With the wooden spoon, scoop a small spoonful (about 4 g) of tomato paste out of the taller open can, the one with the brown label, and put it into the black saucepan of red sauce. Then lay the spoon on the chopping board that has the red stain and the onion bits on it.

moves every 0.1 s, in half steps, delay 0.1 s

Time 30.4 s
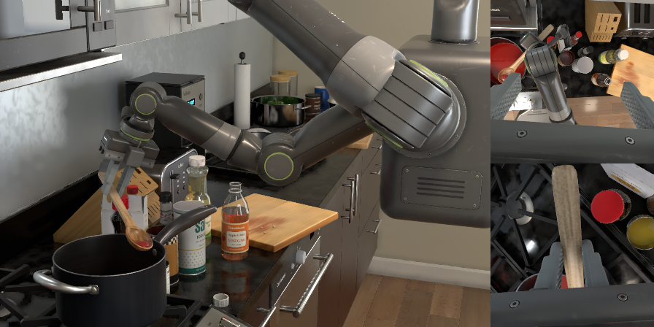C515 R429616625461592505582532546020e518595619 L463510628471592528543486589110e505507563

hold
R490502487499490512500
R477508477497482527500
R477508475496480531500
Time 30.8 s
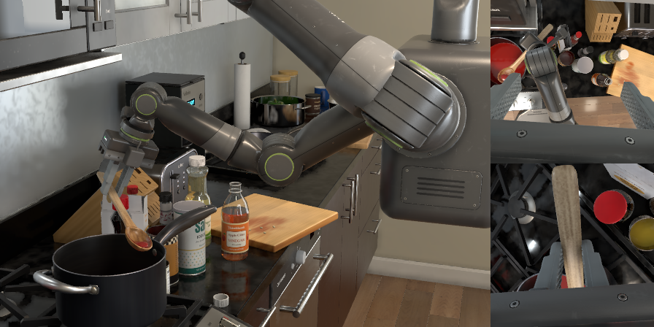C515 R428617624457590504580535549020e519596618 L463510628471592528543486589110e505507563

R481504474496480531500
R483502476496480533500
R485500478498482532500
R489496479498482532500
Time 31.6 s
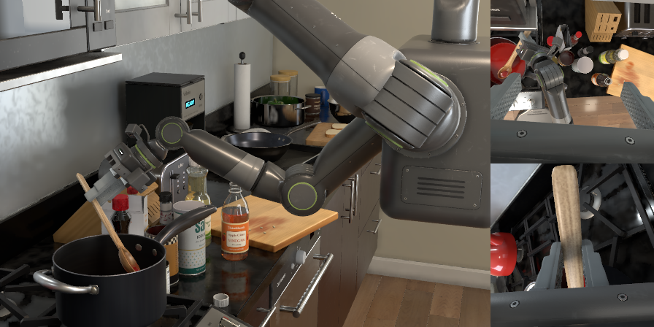C515 R420617615422560484537566565020e531612616 L463510628471592528543486589110e505507563

R502482486504490536500
R504482485504492534500
R507480487506494530500
R507484491505498522500
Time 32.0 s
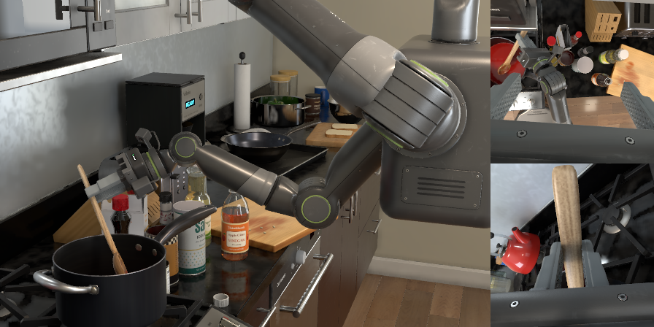C515 R420614612410538479513571569020e538618614 L463510628471592528543486589110e505507563

R505488493502498516500
hold
hold
hold
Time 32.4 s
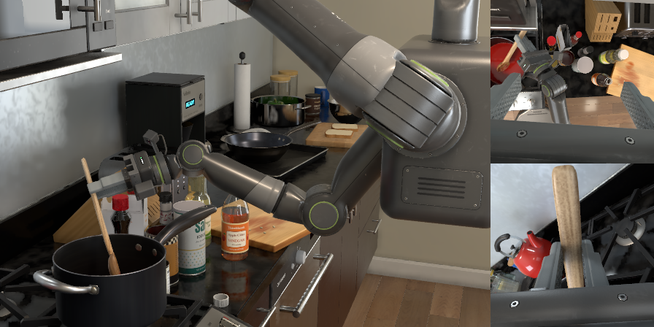C515 R421611611406527478503571571020e541621613 L463510628471592528543486589110e505507563

hold
hold
R502498498
R502500498500502496500
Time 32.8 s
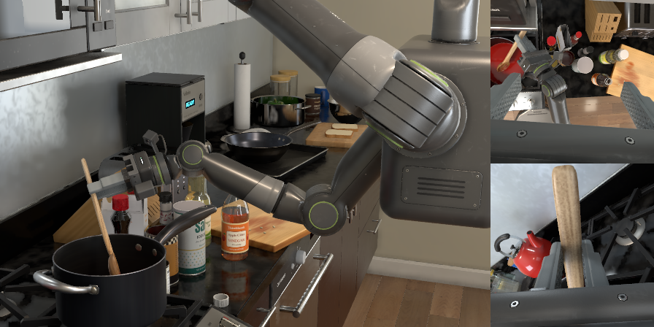C515 R421612611406527478503571571020e541621613 L463510628471592528543486589110e505507563

R500506500499502488500
R498510502498502480500
R496514504497504472500
R499514508496508466500
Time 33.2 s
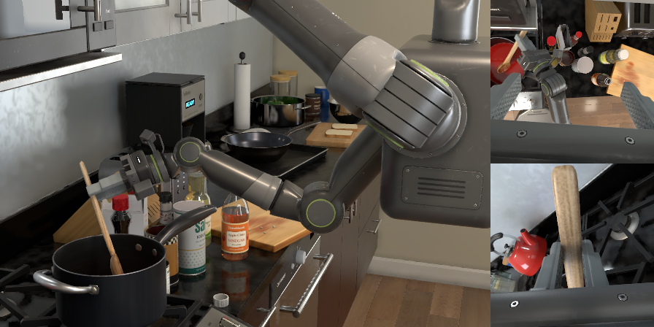C515 R420613612409535478510571570020e539619613 L463510628471592528543486589110e505507563

R501514510496510464500
R505512509496512466500
R509510511496514466500
R512506513498514466500
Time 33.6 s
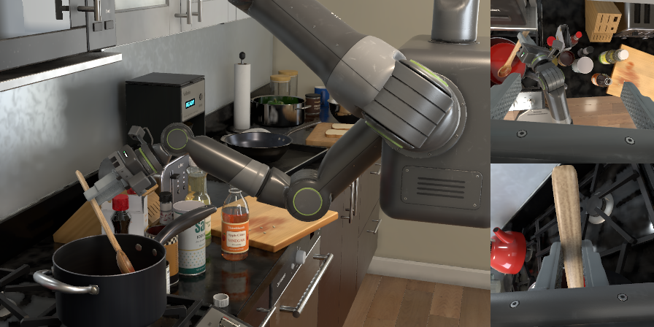C515 R420617614419557483534568566020e533613616 L463510628471592528543486589110e505507563

R512504513498516468500
R514502514500518468500
R518500516502518468500
R522494518504518469500
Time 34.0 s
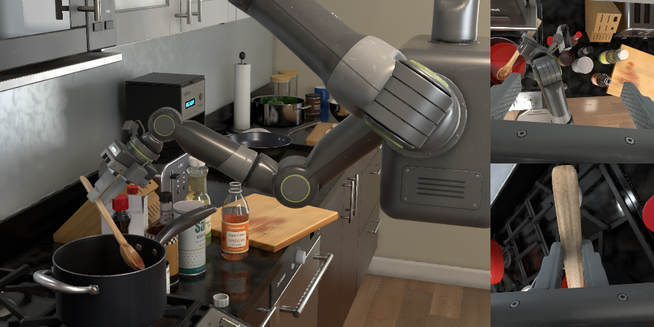C515 R422619618435575491557557559020e526606617 L463510628471592528543486589110e505507563

R524490519506518469500
R529486521504520469500
R530486519503520473500
R519492510502512484500
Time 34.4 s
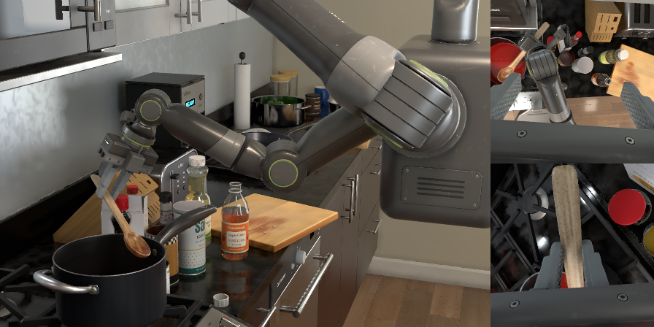C515 R427617623454589502577539550020e520598618 L463510628471592528543486589110e505507563

R508496501501504494500
hold
hold
hold
